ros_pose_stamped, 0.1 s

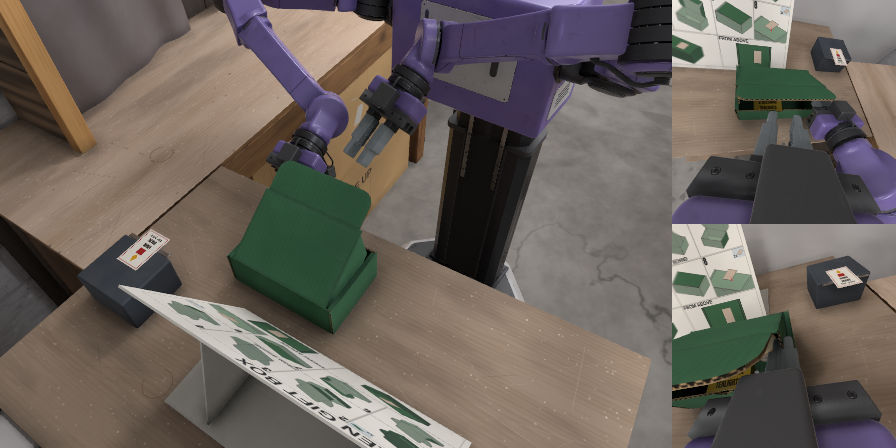R 536 -140 97, 91 8 -40, 8 -100 -3, 2. L 417 -26 198, 77 -17 -61, -15 -99 8, 20. Camera 907 373 737, -48 -46 -75, -63 77 -6
right_pose: {position: {x: 0.5362, y: -0.1400, z: 0.0965}, orientation: {x: -0.836, y: -0.025, z: -0.547, w: 0.033}}
right_gripper: {position: 0.0019}
left_pose: {position: {x: 0.4171, y: -0.0259, z: 0.1984}, orientation: {x: 0.897, y: -0.049, z: 0.435, w: 0.070}}
left_gripper: {position: 0.0202}

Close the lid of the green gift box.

right_pose: {position: {x: 0.5367, y: -0.1404, z: 0.0956}, orientation: {x: -0.837, y: -0.024, z: -0.545, w: 0.035}}
right_gripper: {position: 0.0000}
left_pose: {position: {x: 0.4492, y: -0.0751, z: 0.2348}, orientation: {x: 0.916, y: -0.111, z: 0.366, w: 0.124}}
